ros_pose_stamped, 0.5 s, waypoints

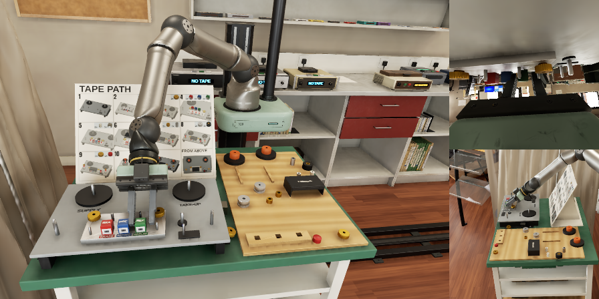R 721 -367 80, 82 0 -57, 0 100 0, 31. Base. Camera 1234 -292 509, -88 17 -45, 16 99 5
pose: {position: {x: 0.7213, y: -0.3673, z: 0.0805}, orientation: {x: 0.003, y: 0.887, z: 0.000, w: 0.462}}
gripper: {position: 0.0305}
base: {forward: 0.0000, left: 0.0000, turn_left: 0.000}

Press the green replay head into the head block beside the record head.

pose: {position: {x: 0.7213, y: -0.3696, z: 0.0795}, orientation: {x: 0.003, y: 0.887, z: -0.001, w: 0.462}}
gripper: {position: 0.0225}
base: {forward: 0.0000, left: -0.0001, turn_left: 0.000}
